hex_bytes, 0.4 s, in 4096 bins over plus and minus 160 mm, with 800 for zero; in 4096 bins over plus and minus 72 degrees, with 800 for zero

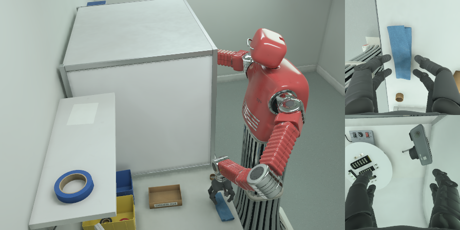R -62 1052 1568, 0 100 0, 15 0 -99, 126, tips 18 -74 147, 18 74 147, -18 74 147, -18 -74 147. L 176 1304 1100, 4 100 1, -99 4 -15, 50, tips 19 33 147, 18 -33 147, -18 -33 147, -18 33 147. Camera 1365, -3 58 82, 100 5 0

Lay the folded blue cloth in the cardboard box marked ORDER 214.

8008008008008008000008008008008008008008008008008008008007FB7F17DF7D2807800993800800800800800800800800800800800800
